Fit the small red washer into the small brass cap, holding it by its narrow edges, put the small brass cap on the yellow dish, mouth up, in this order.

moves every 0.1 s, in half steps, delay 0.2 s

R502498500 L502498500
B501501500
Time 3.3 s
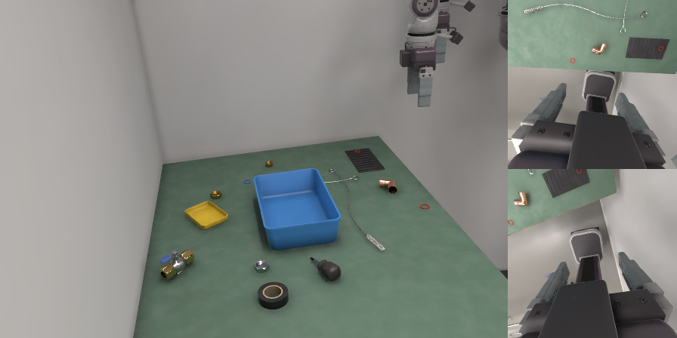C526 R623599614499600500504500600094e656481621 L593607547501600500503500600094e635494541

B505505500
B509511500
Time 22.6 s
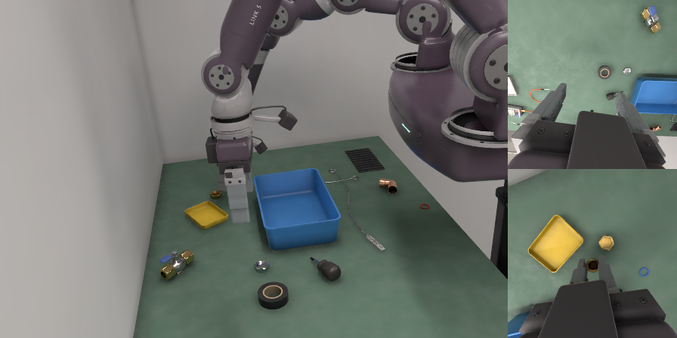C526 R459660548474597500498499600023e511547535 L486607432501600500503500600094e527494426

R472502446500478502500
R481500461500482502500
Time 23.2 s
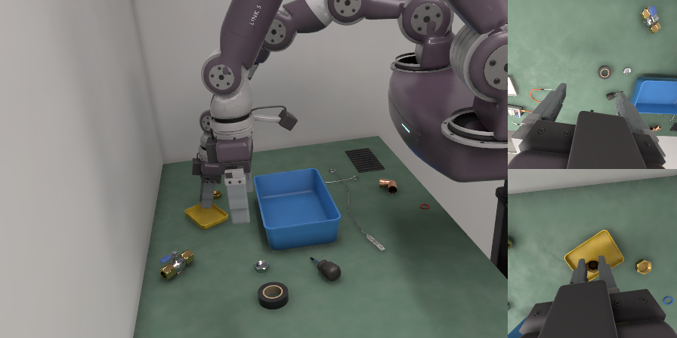C526 R450661533475597495479500598023e508551528 L486607432501600500503500600094e528494426

hold
hold
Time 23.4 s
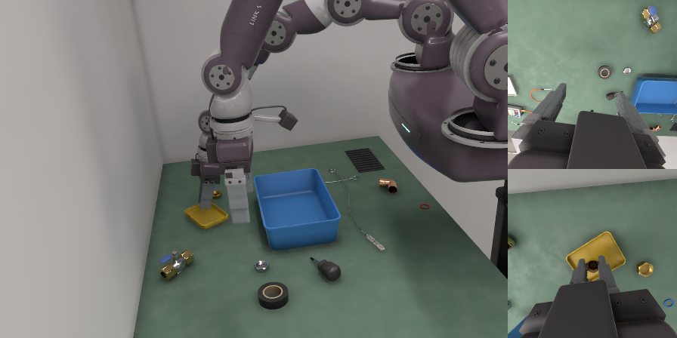C526 R450661532475597494478500597023e508552528 L486607432501600500503500600094e528494426

R504508502
R502516504
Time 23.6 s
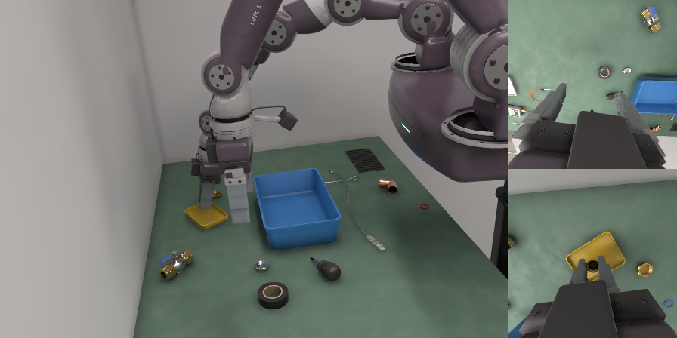C526 R450661533474596494478500597023e508551528 L486607432501600500503500600094e528494426

R502522504
R502522504
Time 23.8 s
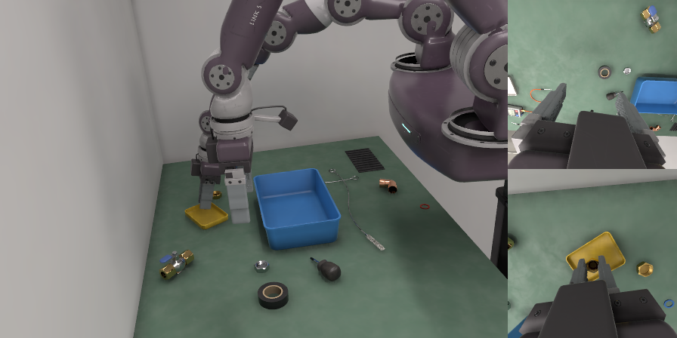C526 R450661533474597494478500597023e508552528 L486607432501600500503500600094e527494426

R502518504
R502514502
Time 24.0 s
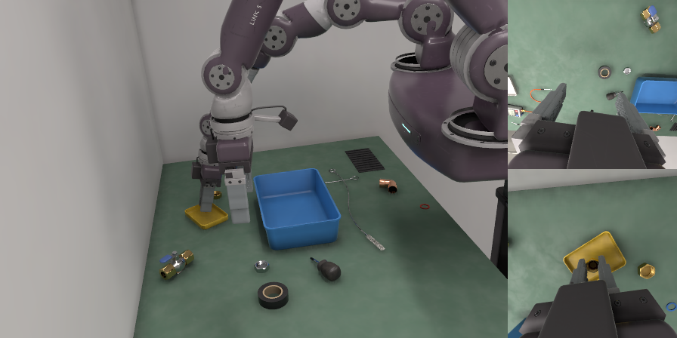C526 R450665533475597494478500597023e508556528 L486607432501600500503500600094e527494426

R502510500
R502506500
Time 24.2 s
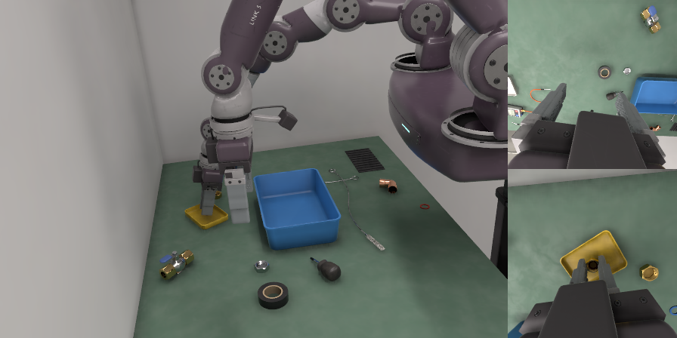C526 R450666534475597494478500597023e509557528 L486607432501600500503500600094e528494426

hold
hold
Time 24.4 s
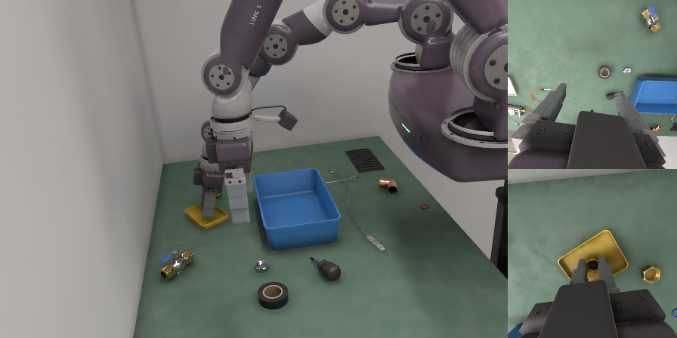C526 R450668534474597494478500597023e509559528 L486607432501600500503500600094e528494426

hold
R502500500
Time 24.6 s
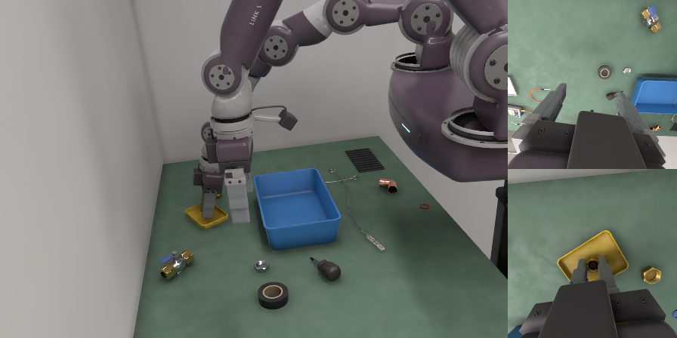C526 R450668534474596494478500597023e509559528 L486607432501600500503500600094e527494426

R502502500500500500510
R504502500500500500506
R502498500
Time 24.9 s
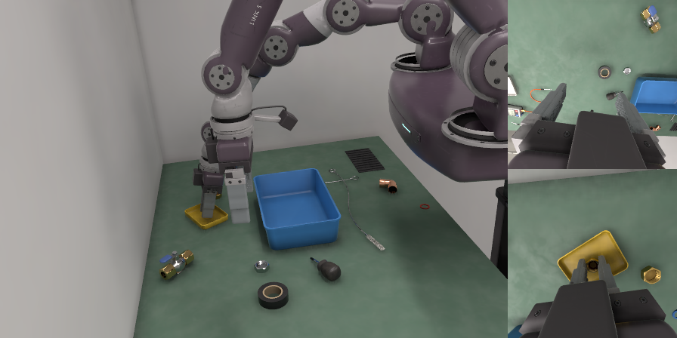C526 R450668534474596494478500597024e509559528 L486607432501600500503500600094e527494426

R502480500
R502464500
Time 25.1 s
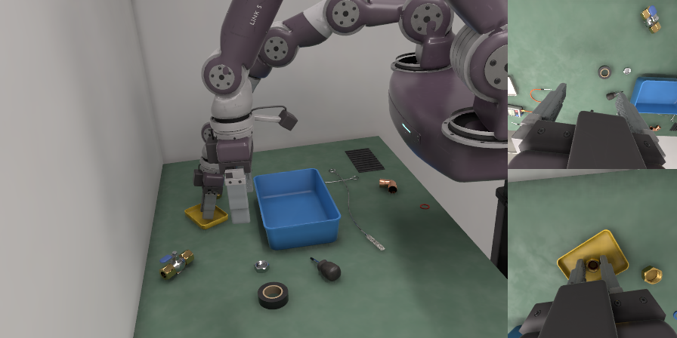C526 R450669534474597494478500597029e509560528 L486607432501600500503500600094e527494426

R502446500
R502434498
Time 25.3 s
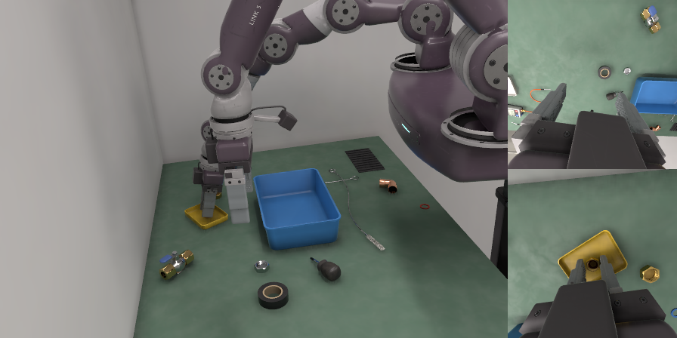C526 R450666534474596494478500597029e509558528 L486607432501600500503500600094e527494426

R502424498
R500420500
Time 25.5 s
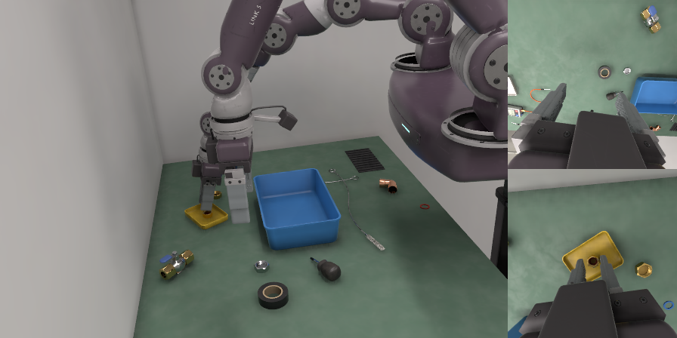C526 R450660534474596494478500597029e509553529 L486607432501600500503500600094e527494426

R502430500
R502448500
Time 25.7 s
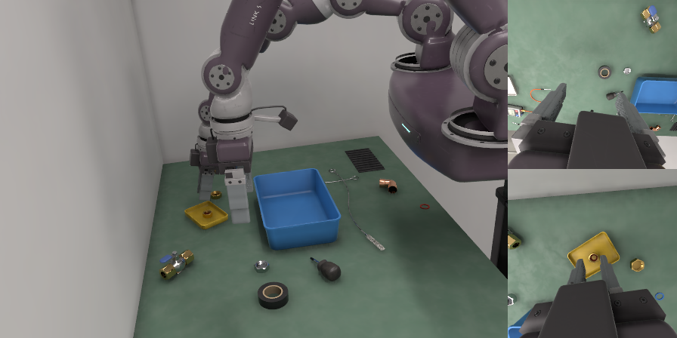C526 R450652534474596494478500597029e509545528 L486607432501600500503500600094e527494426

R502470500
hold
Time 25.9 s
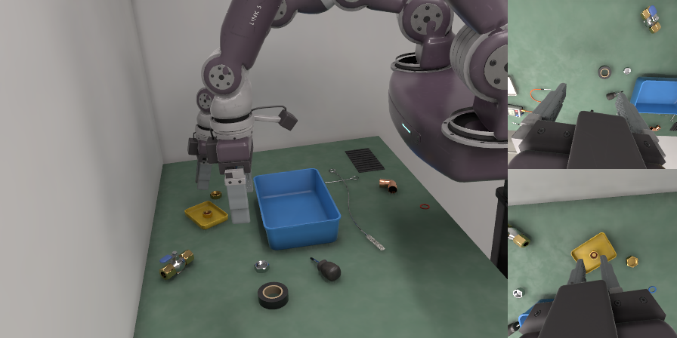C526 R450646534474596494478500597029e510539528 L486607432501600500503500600094e527494426

hold
hold
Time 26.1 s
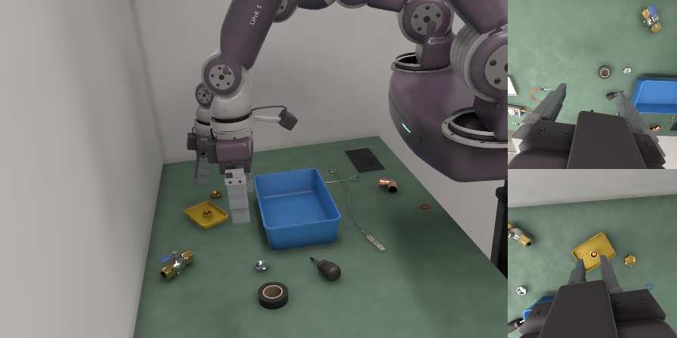C526 R450643534474596494478500597029e510536528 L486607432501600500503500600094e527494426

R502498498
hold
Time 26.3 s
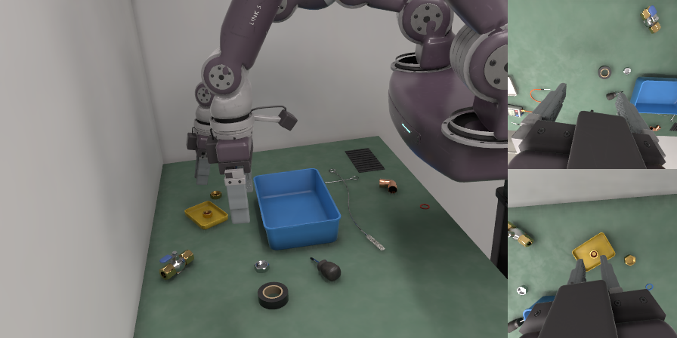C526 R450643534474596494478500597029e510536528 L486607432501600500503500600094e527494426

hold
hold
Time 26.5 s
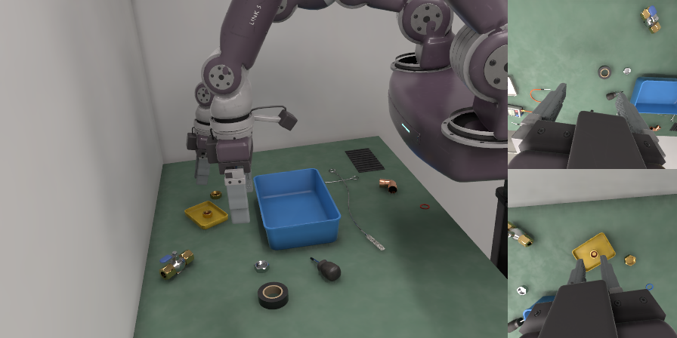C526 R450643534474596494478500597029e510536528 L486607432501600500503500600094e527494426

hold
hold
